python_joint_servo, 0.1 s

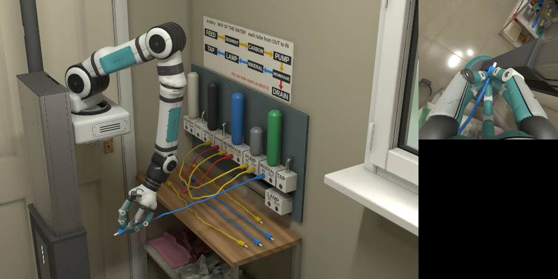R joints 59 56 132 -69 32 -59, 68 -252 954, -58 1 -81, 26 95 -18, 14, tips 0 -15 147, 15 -5 147, 9 12 146, -9 12 146, -15 -5 146. Torso joints 935. Base. Camera -578 -1834 1956, 48 79 -38, 85 -52 -1
arm.servo_j([1.028, 0.986, 2.301, -1.211, 0.555, -1.027])
arm.gripper.move(0.014)
arm.move_thumb(0.000, -0.015, 0.147)
arm.move_index(0.015, -0.005, 0.147)
arm.move_middle(0.009, 0.012, 0.146)
arm.move_ring(-0.009, 0.012, 0.146)
arm.move_little(-0.015, -0.005, 0.146)
torso.move(0.935)
base.move(0.000, 0.000, 0.000)

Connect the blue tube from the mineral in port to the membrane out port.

arm.servo_j([1.049, 0.988, 2.309, -1.249, 0.554, -1.006])
arm.move_index(0.016, -0.006, 0.147)
arm.move_middle(0.009, 0.012, 0.147)
arm.move_ring(-0.008, 0.012, 0.146)
arm.move_little(-0.014, -0.005, 0.146)
